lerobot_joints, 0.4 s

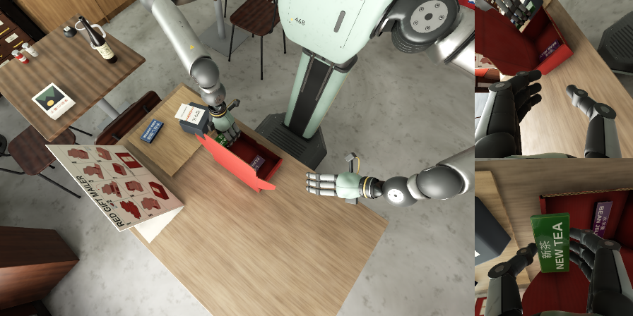R joints 92 33 -104 110 -71 -4 75, 484 -99 122, 6 11 -99, -3 99 11, 49, tips 0 -35 145, 23 31 147, 0 31 146, -23 31 147. L joints 50 88 -67 118 -41 25 84, 439 270 173, 19 -72 -67, -70 38 -61, 40, tips 0 30 145, 23 -28 147, 0 -28 146, -23 -28 147. Torso joints 774. Base. Camera 729 229 894, -24 -28 -93, -64 77 -6
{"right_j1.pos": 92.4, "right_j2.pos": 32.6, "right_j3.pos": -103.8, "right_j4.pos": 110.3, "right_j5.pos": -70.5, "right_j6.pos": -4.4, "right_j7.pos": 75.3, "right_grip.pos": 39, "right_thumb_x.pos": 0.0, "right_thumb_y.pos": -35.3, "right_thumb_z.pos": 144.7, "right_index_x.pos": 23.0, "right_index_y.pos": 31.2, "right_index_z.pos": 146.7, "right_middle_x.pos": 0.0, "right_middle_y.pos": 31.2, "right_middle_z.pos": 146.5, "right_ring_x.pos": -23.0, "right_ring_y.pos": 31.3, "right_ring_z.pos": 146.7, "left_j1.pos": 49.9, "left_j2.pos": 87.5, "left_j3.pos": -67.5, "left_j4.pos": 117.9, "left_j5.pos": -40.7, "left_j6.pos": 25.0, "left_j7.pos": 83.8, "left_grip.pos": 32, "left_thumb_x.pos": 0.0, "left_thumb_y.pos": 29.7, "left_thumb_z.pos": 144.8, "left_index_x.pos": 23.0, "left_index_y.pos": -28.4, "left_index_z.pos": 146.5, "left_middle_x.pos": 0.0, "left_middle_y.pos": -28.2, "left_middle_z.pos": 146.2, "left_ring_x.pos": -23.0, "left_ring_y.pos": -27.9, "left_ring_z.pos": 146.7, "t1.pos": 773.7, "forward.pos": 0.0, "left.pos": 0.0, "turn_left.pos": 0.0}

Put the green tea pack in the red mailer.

{"right_j1.pos": 88.3, "right_j2.pos": 14.4, "right_j3.pos": -107.8, "right_j4.pos": 94.1, "right_j5.pos": -71.0, "right_j6.pos": -3.7, "right_j7.pos": 77.6, "right_grip.pos": 27, "right_thumb_x.pos": 0.0, "right_thumb_y.pos": -15.8, "right_thumb_z.pos": 139.9, "right_index_x.pos": 23.0, "right_index_y.pos": 19.6, "right_index_z.pos": 144.6, "right_middle_x.pos": 0.0, "right_middle_y.pos": 19.7, "right_middle_z.pos": 144.4, "right_ring_x.pos": -23.0, "right_ring_y.pos": 19.9, "right_ring_z.pos": 144.6, "left_j1.pos": 50.2, "left_j2.pos": 87.8, "left_j3.pos": -67.2, "left_j4.pos": 118.4, "left_j5.pos": -40.9, "left_j6.pos": 25.0, "left_j7.pos": 84.2, "left_grip.pos": 32, "left_thumb_x.pos": 0.0, "left_thumb_y.pos": 29.9, "left_thumb_z.pos": 144.8, "left_index_x.pos": 23.0, "left_index_y.pos": -28.2, "left_index_z.pos": 146.5, "left_middle_x.pos": 0.0, "left_middle_y.pos": -28.3, "left_middle_z.pos": 146.2, "left_ring_x.pos": -23.0, "left_ring_y.pos": -27.7, "left_ring_z.pos": 146.7, "t1.pos": 770.4, "forward.pos": -0.1, "left.pos": 0.0, "turn_left.pos": 0.0}
